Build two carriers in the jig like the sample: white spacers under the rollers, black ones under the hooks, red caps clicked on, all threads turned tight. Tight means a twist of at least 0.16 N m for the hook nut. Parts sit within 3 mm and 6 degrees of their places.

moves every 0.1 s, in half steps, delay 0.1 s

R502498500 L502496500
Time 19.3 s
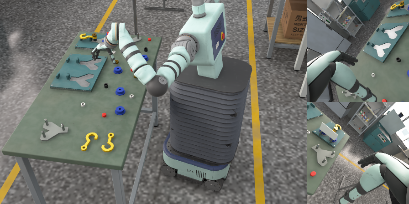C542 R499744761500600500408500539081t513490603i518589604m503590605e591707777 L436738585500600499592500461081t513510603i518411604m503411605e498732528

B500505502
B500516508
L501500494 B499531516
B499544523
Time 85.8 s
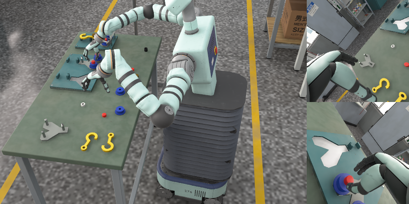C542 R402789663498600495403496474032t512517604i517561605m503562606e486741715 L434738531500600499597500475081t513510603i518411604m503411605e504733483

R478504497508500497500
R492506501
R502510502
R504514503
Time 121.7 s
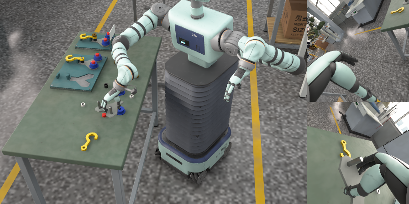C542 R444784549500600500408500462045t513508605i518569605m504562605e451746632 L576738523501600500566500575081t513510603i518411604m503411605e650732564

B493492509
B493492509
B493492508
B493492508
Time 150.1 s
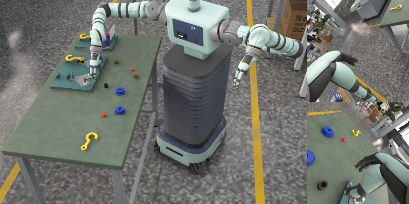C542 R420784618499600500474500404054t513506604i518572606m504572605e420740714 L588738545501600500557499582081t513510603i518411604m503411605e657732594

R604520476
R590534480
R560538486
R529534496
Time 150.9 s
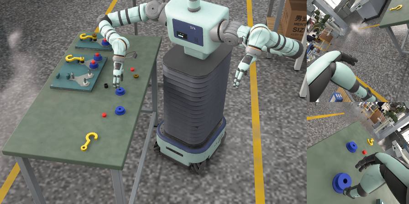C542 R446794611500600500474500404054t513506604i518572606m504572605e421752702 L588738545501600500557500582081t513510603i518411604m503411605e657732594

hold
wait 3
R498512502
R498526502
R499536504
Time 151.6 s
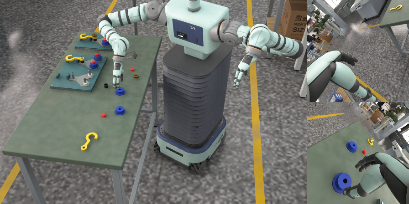C542 R446795611500600500474500403054t513506604i518572606m504572605e421752702 L588738545501600500557500582081t513510603i518411604m503411605e657732594

R499540504t500504500i500498500m500497500
R500534502t500506500i500496500m500495500
R502524502i500496500m500495500
R500512502t500505500i500495500m500495500
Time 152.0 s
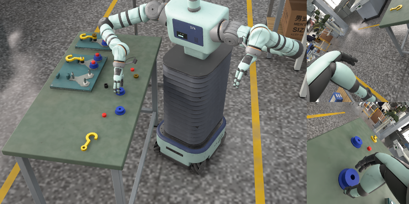C542 R446804611500600500474500403049t513509604i518571606m504570605e422757703 L588738545501600500557500582081t513510603i518411604m503411605e657732594

R500502502t500504500i500495500m500495500
Rt500504500i500495500m500495500
Rt500504500i500495500m500495500
Rt500499500i500499500m500495500
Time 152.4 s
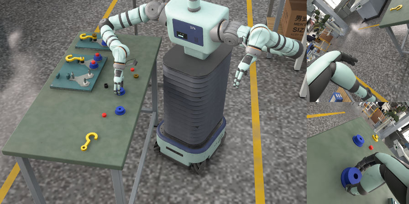C542 R446806611500600500474500403038t513514605i518565606m504564605e423759703 L588738545501600500557500582081t513510603i518411604m503411605e657732594

Rm500498500
Rt500505499i499497499m500500499
Rt500511499i499494499m500499499
R500494502t500507500i500496500m500500499
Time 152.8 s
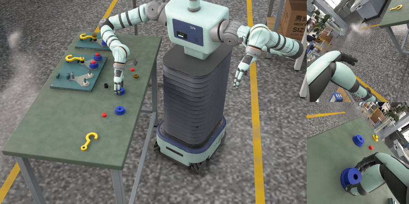C542 R446806611500600500474500403037t513513604i518563605m504562605e423759703 L588738545501600500557500582081t513510603i518411604m503411605e657732594

R500478502m500499500
R500456502t500506499i500495499m500498500
R493428507t500507499i500494499
R479410517500502500500t501509499i499493499m500496500
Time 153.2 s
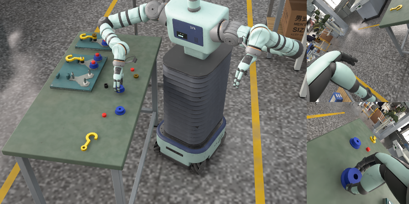C542 R446799611500600500474500404036t513514605i518563605m503562605e422756703 L588738545501600500557500582081t513510603i518411604m503411605e657732594

R450420538500504500500t501510498m500496499
R424440556500506498500t501511498i499492499m500496499
R406466568500508498500t501512498m500496499
R399488571500508500500i500491498
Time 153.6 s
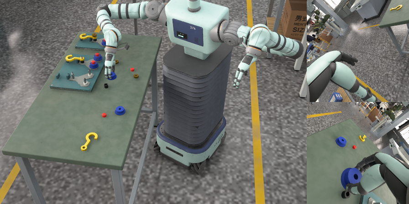C542 R433784620500600500470500405035t513515605i518563606m503561605e420741713 L588738545501600500557500582081t513510603i518411604m503411605e657732594

R399498573500508500500
R401500571502510500500
R408506566502508502500
R419514558500506502500
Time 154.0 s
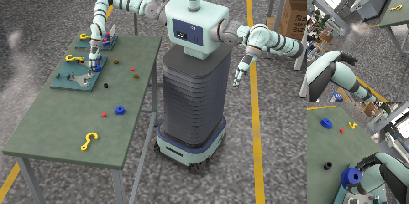C542 R411784636501600500464500407034t513515605i518562605m503561605e424727729 L588738545501600500557500582081t513510603i518411604m503411605e657732594

R446520541
R471522522
R488512511502502500500
hold
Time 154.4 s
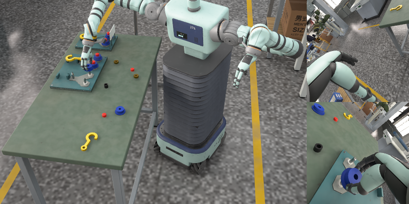C542 R400789643500600500462500407034t513515605i518562605m503561605e427723733 L588738545501600500557500582081t513510603i518411604m503411605e657732594

hold
hold
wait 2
R502498500
hold
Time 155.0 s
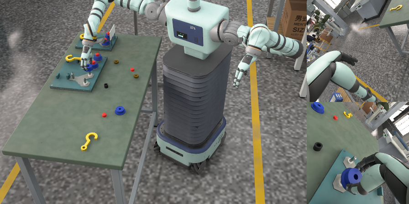C542 R400789643500600500462500408034t513515605i518562605m503561605e427724733 L588738545501600500557500582081t513510603i518411604m503411605e657732594

hold
R504500503
R506502503
R506508503
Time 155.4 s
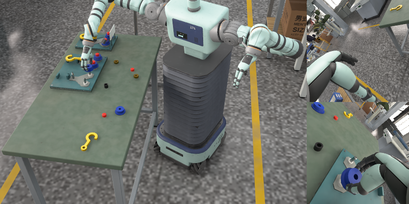C542 R400789643500600500462500408034t513515605i518562605m503561605e427724733 L588738545501600500557500582081t513510603i518411604m503411605e657732594

R502514502
R500518500
R502522500
R502526502
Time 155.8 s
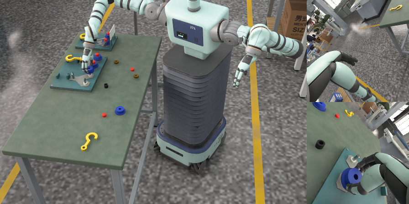C542 R401793643500600500462501408034t513515605i518562605m503561605e426726733 L588738545501600500557500582081t513510603i518411604m503411605e657732594

R502526502t500509498i500495499m500497499
R502514502t500503500i500498500m500499500
R502504502t500499500i500501500m500501500
Rt500499500i500501500m500501500
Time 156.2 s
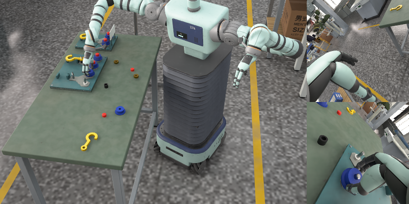C542 R401798643500600500462500408036t512514605i518563605m503561605e426729732 L588738545501600500557500582081t513510603i518411604m503411605e657732594

Rt500498500i500502500m500502500
Rt500498500i500502500m500503500
Rt500495500i500505500m500507500
Rt500495500i500506500m500508500
hold
